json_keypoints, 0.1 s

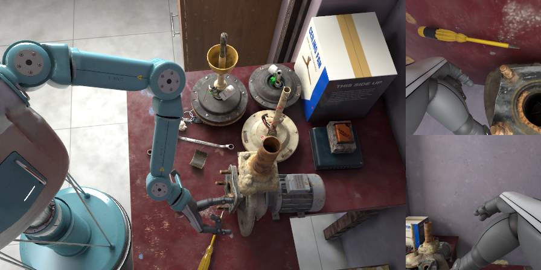R 425 -83 555, -12 79 -60, 81 43 40, 96, tips 15 -12 123, 21 106 124, 4 106 125. L 523 343 124, 73 67 -14, -46 63 62, 56, tips 10 3 124, 15 -94 125, 6 -43 74. Camera 633 92 1256, -26 32 -91, 78 63 0
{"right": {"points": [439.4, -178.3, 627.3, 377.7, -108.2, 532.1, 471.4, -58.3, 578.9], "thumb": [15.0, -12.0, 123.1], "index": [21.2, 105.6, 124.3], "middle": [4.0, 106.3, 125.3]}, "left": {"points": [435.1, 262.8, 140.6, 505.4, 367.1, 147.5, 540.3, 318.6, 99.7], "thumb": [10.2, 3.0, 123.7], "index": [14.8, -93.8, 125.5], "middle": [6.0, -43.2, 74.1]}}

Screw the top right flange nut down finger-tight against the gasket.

{"right": {"points": [439.3, -178.0, 627.4, 377.7, -107.9, 532.3, 471.4, -58.0, 579.0]}, "left": {"points": [430.5, 264.4, 128.4, 502.4, 366.6, 132.4, 534.1, 322.3, 89.1], "thumb": [16.1, -4.1, 124.7], "index": [14.8, -94.0, 125.5], "middle": [6.0, -43.2, 73.9]}}
